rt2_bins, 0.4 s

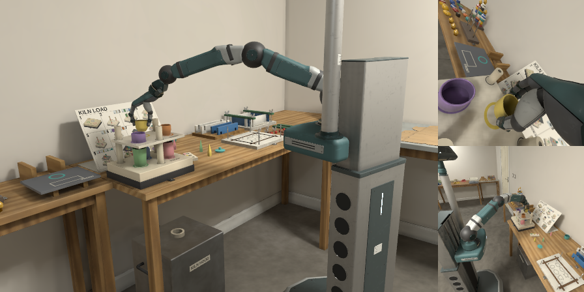R 629 536 1020, 5 5 -100, 74 67 7, 45, tips 15 16 124, 21 75 125, 4 76 125. Base. Camera -866 1154 1326, 80 -54 -25, -57 -82 -3

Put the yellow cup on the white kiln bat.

0 127 128 123 127 127 130 175 128 128 128 128 128 128 128 128 128 128 128 128
